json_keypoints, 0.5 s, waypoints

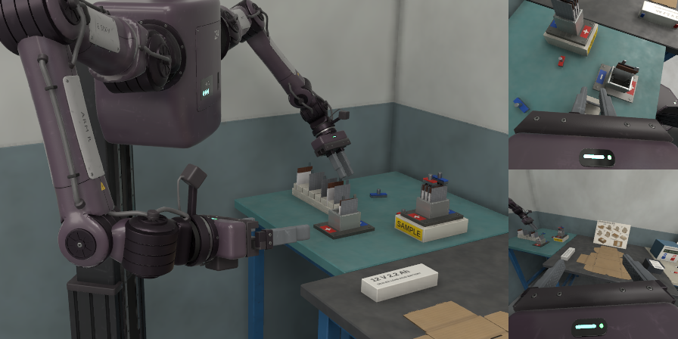R 342 -374 351, 61 78 -14, 79 -58 21, 110. L 348 627 133, 52 -33 -79, -54 -84 0, 22. Base. Camera 532 -1297 732, -22 93 -29, 97 23 1
{"right": {"points": [269.3, -468.1, 367.8, 291.0, -336.7, 338.0, 393.6, -411.9, 364.7]}, "left": {"points": [285.8, 666.9, 228.0, 336.5, 609.4, 133.3, 359.3, 645.1, 133.4]}, "base": [0.0, 0.0, 0.000]}

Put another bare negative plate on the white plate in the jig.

{"right": {"points": [269.3, -467.7, 367.6, 291.1, -336.2, 337.9, 393.7, -411.5, 364.7]}, "left": {"points": [298.9, 708.1, 200.2, 332.4, 638.5, 105.9, 363.9, 666.9, 105.7]}, "base": [-0.1, 0.0, 0.000]}
